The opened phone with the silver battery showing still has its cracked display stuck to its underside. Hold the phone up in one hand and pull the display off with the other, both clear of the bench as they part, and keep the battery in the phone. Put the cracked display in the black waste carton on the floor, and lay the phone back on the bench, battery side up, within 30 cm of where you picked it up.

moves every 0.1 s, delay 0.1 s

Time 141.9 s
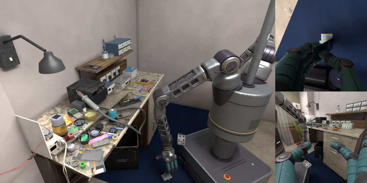C528 R670677652408500462462500592074t500447732i537661710m500550735r463664707e790580650 L568847511513598485465519592000t500506727i537483736m500484737r463484736e536654510

L501502500
L500501501
L499494503
L498486506499500500500
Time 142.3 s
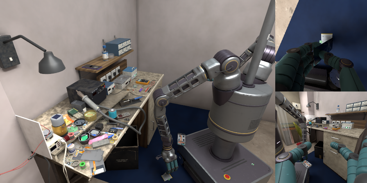C528 R670677652408500462462500592074t500447732i537661710m500550735r463664707e790580650 L568847511513598485464519592000t500506727i537483736m500484737r463484736e536654510

L497482507
L498480508499501501500t500485492i500516493r500514494
L499471510500503504500
L501461512500506506500
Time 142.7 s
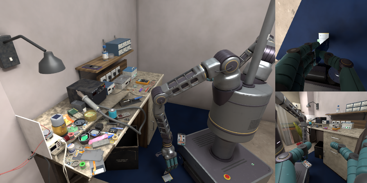C528 R670677652408500462462500592074t500447732i537661710m500550735r463664707e790580650 L567840513511598484465519592000t500506727i537484736m500485737r463484736e532648509

L500453515500507509500
L499450517500508510500
L500448517500508511500e490475492
L499448518500508511500e491477499
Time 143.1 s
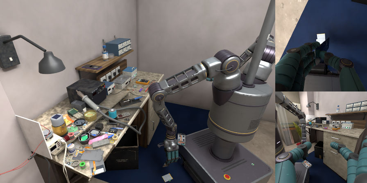C528 R670677652408499462462500592074t500447732i537661710m500550735r463664707e790580650 L566821519498599484471515595000t500507727i537484735m500485737r463484736e527637502

L498449518500509512500e491479507
L495450519500509513500e492482515
L491451519499510513500e493484520
L487452520499510514500
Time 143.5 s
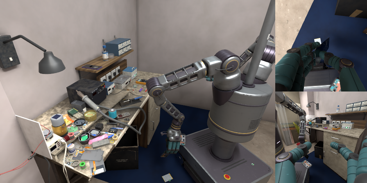C528 R670677652408499462462500592074t500447732i537661710m500550735r463664707e790580650 L565801525481597486480511597000t500507727i537484735m500485737r463484736e523628503

L480455522499511516500
L477458523499511517500
L471463524499511517500
L467466524499511517500
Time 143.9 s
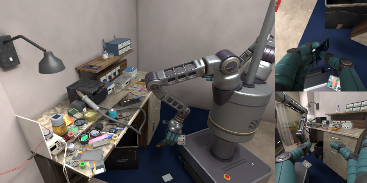C528 R670677652408499462462500592074t500447732i537661710m500550735r463664707e790580650 L557779535458590491495507600000t500507727i537484735m500485737r463484736e521621512

L463469524499512518500
L461471524499512518500
L459473524499511518500
L458474524500511518500
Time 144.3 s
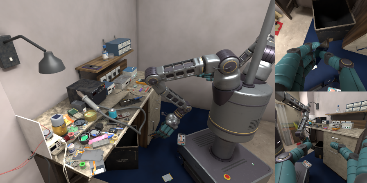C528 R670677652408500462462500592074t500447732i537661710m500550735r463664707e790580650 L543764545438579500510508599000t500507727i537484735m500485737r463484736e521617524

L457476525500511518500
L455480524500511517500
L455488521499509515500
L457498518500507511500
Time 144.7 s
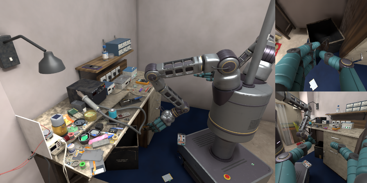C528 R670677652408500462462500592074t500447732i537661710m500550735r463664707e790580650 L525753555423563511523512597000t500507727i537484735m500485737r463484736e521614533

L460508515500504507500
L462514513500503505500
L465519511
L466523508
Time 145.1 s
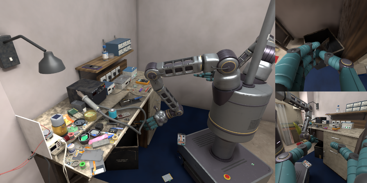C528 R670677652408500462462500592074t500447732i537661710m500550735r463664707e790580650 L508754562417553517528515595000t500507727i537484735m500485737r463484736e522614536

L467524507
L467525507
L468525508
L467525508
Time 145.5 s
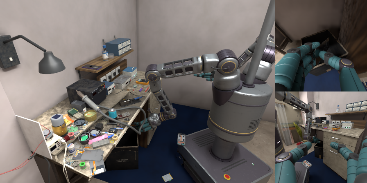C528 R670677652408500462462500592074t500447732i537661710m500550735r463664707e790580650 L495763566416552517529515595000t500507727i537484735m500485737r463484736e523617537

L467524507
L468524507
L471522506
L476518506
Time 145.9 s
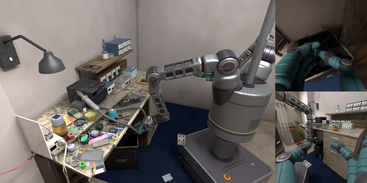C528 R670677652408500462462500592074t500447732i537661710m500550735r463664707e790580650 L483771569416552517528515595000t500507727i537484735m500485737r463484736e524622537

L487511503
hold
hold
L499502500
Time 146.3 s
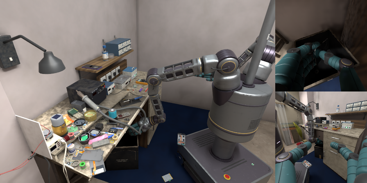C528 R670677652408500462462500592074t500447732i537661710m500550735r463664707e790580650 L475777571416552517529515595000t500507727i537484735m500485737r463484736e525625537

Lt500488494i500512495m500513495r500510496
L499502500t500496499i500504499m500504499r500503499
Lt500501500i500499500m500499500r500499500
Lt500501500i500499500m500499500r500499500
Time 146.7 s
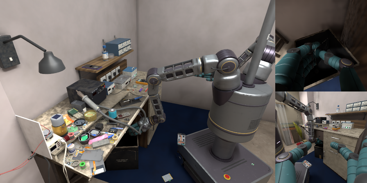C528 R670677652408500462462500592074t500447732i537661710m500550735r463664707e790580650 L475777571417553517529515595000t500507727i537484735m500484737r463483736e525624537

Lt500502499i500498499m500499499r500499499
Lt500502500i500498499m500498499r500498499
Lt500507501i500495499m500494499r500494499
Lt500519504i500490500m500488498r500490499
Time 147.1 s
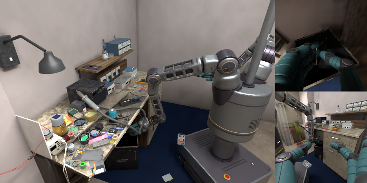C528 R670677652408500462462500592074t500447732i537661710m500550735r463664707e790580650 L475777571417553517529515595000t500509727i537481735m500482737r463481736e525624537

Lt500520504i500491500
Lt500515503m500494498
Li500498500
Lt500503501r500500499
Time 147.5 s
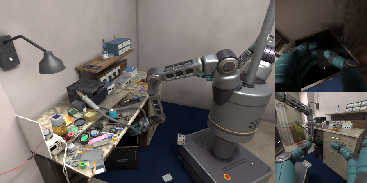C528 R670677652408500462462500592074t500447732i537661710m500550735r463664707e790580650 L475777571417553517529515595027t500527731i537472735m500471735r463472735e525624537

Lm500501500
hold
hold
hold
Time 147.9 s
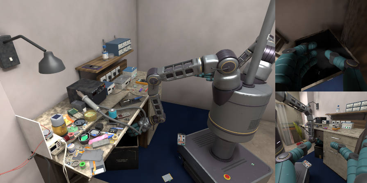C528 R670677652408500462462500592074t500447732i537661710m500550735r463664707e790580650 L475777571417553517529515595029t500530731i537472735m500472734r463472734e525624537

hold
L499502500
hold
hold
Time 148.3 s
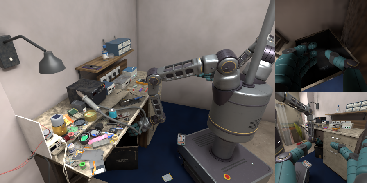C528 R670677652408500462462500592074t500447732i537661710m500550735r463664707e790580650 L475777571417553517529515595029t500530731i537472735m500472734r463472734e525624537

hold
hold
hold
L510494498
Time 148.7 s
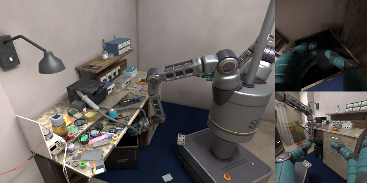C528 R670677652408500462462500592074t500447732i537661710m500550735r463664707e790580650 L475777571417553517529515595029t500530731i537472735m500472734r463472734e525624537

L521486495
L531480493
L533478492
L535476491
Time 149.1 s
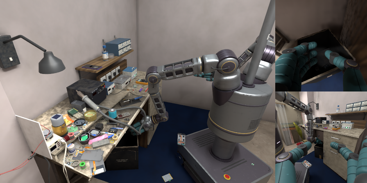C528 R670677652408499462462500592074t500447732i537661710m500550735r463664707e790580650 L481773569417553517529515594029t500530731i537472735m500472734r463472734e524620536

L536476491
L536476491
L536477491
L536477491501500501500
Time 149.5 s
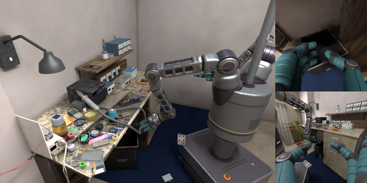C528 R670677652408499462462500592074t500447732i537661710m500550735r463664707e790580650 L498761565418554517530515594029t500530731i537472735m500472734r463472734e522615536

L536479490501499500500
L539484487501497497500
L541490485501495494500
L540500483502492490500
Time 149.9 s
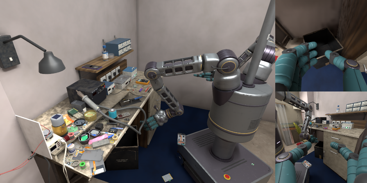C528 R670677652408499462462500592074t500447732i537661710m500550735r463664707e790580650 L513752561419556517529513595029t500530731i537472735m500472734r463472734e521612535

L537508482503489487500
L533515481503488485500
L530518482503489485500
L528519483503489484500
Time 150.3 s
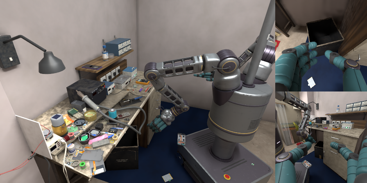C528 R670677652408499462462500592074t500447732i537661710m500550735r463664707e790580650 L529754553428569508517506598029t500530731i537472735m500472734r463472734e520611528

L529520482503489483500
L529519483503489483500e496492469
L528519482503489483500
L527519482503489483500
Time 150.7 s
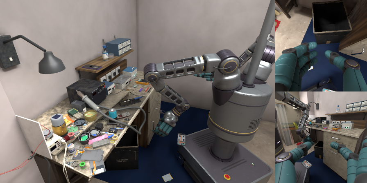C528 R670677652408500462462500592074t500447732i537661710m500550735r463664707e790580650 L542761546443582501501500600029t500530731i537472735m500472734r463472734e519610518

L525521481504489483500
L522524480504489482500
L518527478503489482500
L512530476503489482500
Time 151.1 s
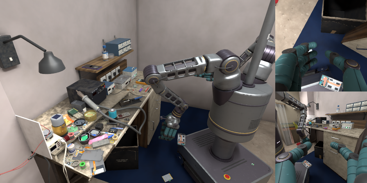C528 R670677652408500462462500592074t500447732i537661710m500550735r463664707e790580650 L553770538462593497485497599029t500530731i537472735m500472734r463472734e518608505

L507533475504489483500
L502537472504489483500
L500538472504490483500
L498532477503492486500
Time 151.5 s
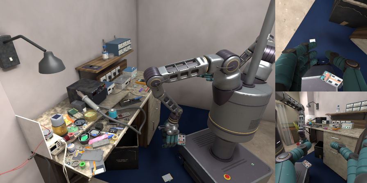C528 R670677652408500462462500592074t500447732i537661710m500550735r463664707e790580650 L558784528484599497469498595029t500530731i537472735m500472734r463472734e519608492

L498523483503494489500
L499512491502496494500
hold
hold
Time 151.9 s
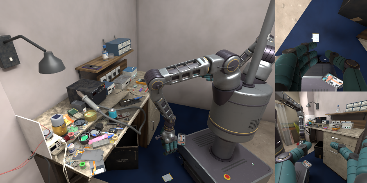C528 R670677652408500462462500592074t500447732i537661710m500550735r463664707e790580650 L558794521500600500460500591029t500530731i537472735m500472734r463472734e521608486

hold
Lt500501501i500499500m500499501r500499501
Lt500514505i500480505m500487504r500482505
Lt500539509i500443507m500459508r500437507
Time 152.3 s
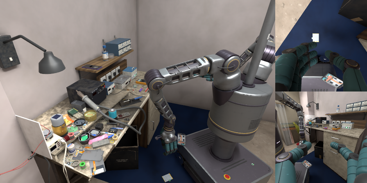C528 R670677652408500462462500592074t500447732i537661710m500550735r463664707e790580650 L558793521500600500459500591030t500530732i537471735m500472735r463471735e521608486

Lt500571505i500404494m500433504r500397492
Lt500574497i500399478m500432497r500389471
Lt500554493i500429474m500447492r500422466
Lt500529492i500465481
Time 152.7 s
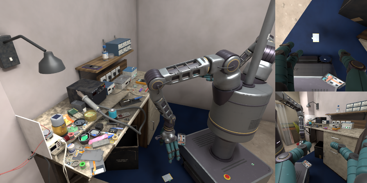C528 R670677652408500462462500592074t500447732i537661710m500550735r463664707e790580650 L558793521500600500459500591167t500598738i537369729m500403740r463362725e520608486

Lt500515495i500479485r500485488
Lt500509497i500485489
Lt500507498i500488491
L500502500t500496500i500495495m500502500
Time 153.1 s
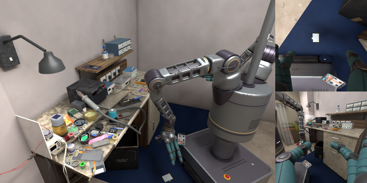C528 R670677652408500462462500592074t500447732i537661710m500550735r463664707e790580650 L558793521500600500459500591202t500619732i537339709m500384735r463337707e520608486

L500509498t500487500m500508500
L500516495m500511500
L501521493t500490499m500511499
L500521493t500493499m500510499
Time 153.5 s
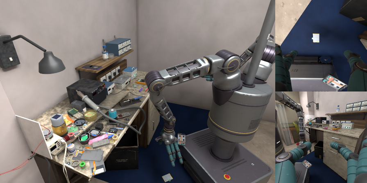C528 R670677652408500462462500592074t500447732i537661710m500550735r463664707e790580650 L558796520500600500459500591189t500609733i537342712m500391735r463336707e521611486

L501521493t500494500m500511500
L500521493t500494500m500512500
L501522494t500494500m500512500
L501521494t500493500m500512500
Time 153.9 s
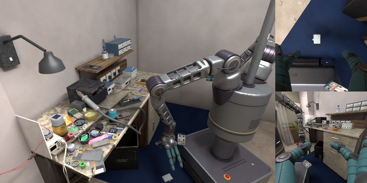C528 R670677652408500462462500592074t500447732i537661710m500550735r463664707e790580650 L559805517500600500459500591168t500601732i537343713m500405735r463336707e523618484

L501521493t500492500m500512500
L501521493t500492500m500512500
L501521493t500492500m500512500
L501521493499501500500t500492499m500512500
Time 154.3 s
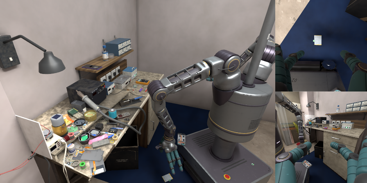C528 R670677652408500462462500592074t500447732i537661710m500550735r463664707e790580650 L559814514500600500460500591143t500592732i537343713m500421734r463336707e526625483

L501521493t500491500m500512500
L500521494500500500500t500490500m500512500
L501521494t500490500m500512500
L501521494t500490500m500512500
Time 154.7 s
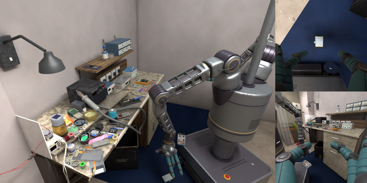C528 R670677652408500462462500592074t500447732i537661710m500550735r463664707e790580650 L560823511501600500460500592119t500583732i537343713m500435734r463336707e528632483

L501521495t500490500m500512500
L500521495t500490500m500512497
L501519496t500490500m500512490
L500516497t500489500m500511485
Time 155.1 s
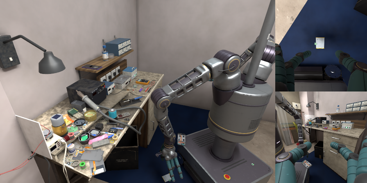C528 R670677652408500462462500592074t500447732i537661710m500550735r463664707e790580650 L560831509501600500460500592093t500572732i537343713m500450733r463336707e532639482

L500513498t500488500m500505490
L500512498t500488500m500503491
L500511499t500488500
L500511499t500488493
